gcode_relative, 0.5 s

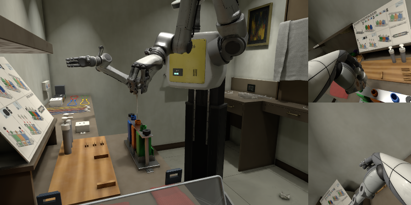R 410 -561 375, 76 65 -3, 65 -76 -9, 104, tips 9 -10 133, 25 112 135, 7 113 135, -11 113 131. L 500 23 258, 18 -10 -98, -98 -10 -17, 23, tips 15 -31 134, 25 -71 135, 6 -69 135, -11 -47 60. Base. Camera 1033 573 361, -74 -65 -20, -66 75 -1

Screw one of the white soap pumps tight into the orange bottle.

T2 G91 G1 X0.0 Y0.7 Z-53.9 A0.0 B0.1 C2.5 S7.8
T2 M100 (thumb) -1.0 -0.1 0.8
